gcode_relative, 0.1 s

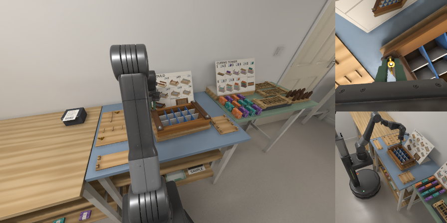R 614 -102 973, 0 0 -100, -42 -91 0, 15. Base. Camera -85 -23 1491, 76 -20 -62, -26 -97 0

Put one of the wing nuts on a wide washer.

G91 G1 X0.0 Y0.0 Z0.0 A0.0 B0.0 C0.0 S49.7
